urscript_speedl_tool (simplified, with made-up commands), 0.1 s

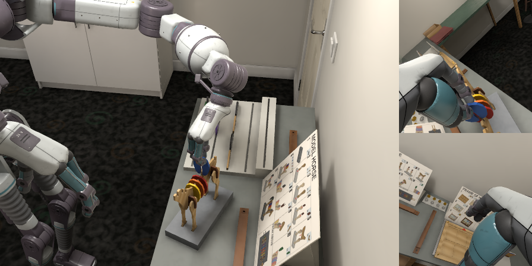R -279 619 551, 1 100 0, 95 -1 -30, 119, tips 21 -14 152, 30 130 154, 6 130 155. L -8 904 952, -3 100 -4, 48 5 87, 0, tips 22 -49 153, 33 -69 154, 9 -70 154. Base. Camera 1152, -1 65 76, 100 2 0

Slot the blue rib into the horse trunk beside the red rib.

right: speedl(in_tool([0.000, 0.000, 0.000, 0.00, 0.00, 0.00]), a=5)
right: rq_move(0)
right: set_thumb([0.000, 0.000, 0.000])
right: set_index([0.000, 0.000, 0.000])
right: set_middle([0.000, 0.000, 0.000])
left: speedl(in_tool([0.002, 0.003, 0.026, 0.00, 0.00, 0.00]), a=5)
left: rq_move(255)
left: set_thumb([0.000, 0.000, 0.000])
left: set_index([0.000, 0.000, 0.000])
left: set_middle([0.000, 0.000, 0.000])
set_base([0.000, 0.000, 0.00])
